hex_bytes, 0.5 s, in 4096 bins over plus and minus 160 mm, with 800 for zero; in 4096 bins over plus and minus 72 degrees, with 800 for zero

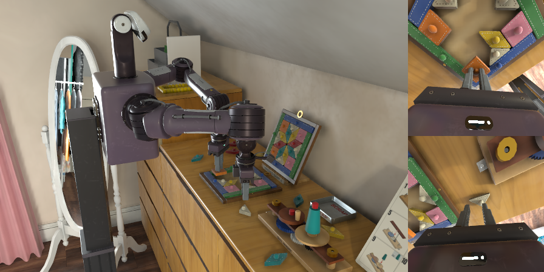R 138 661 1158, 1 100 0, 0 0 -100, 28. L 53 669 1404, 0 100 0, -47 0 -88, 13. Base. Camera 1759, -1 35 94, 100 2 0

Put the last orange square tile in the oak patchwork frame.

7DD8B790A8037F78ADBDF83080186E800800800FED800800800
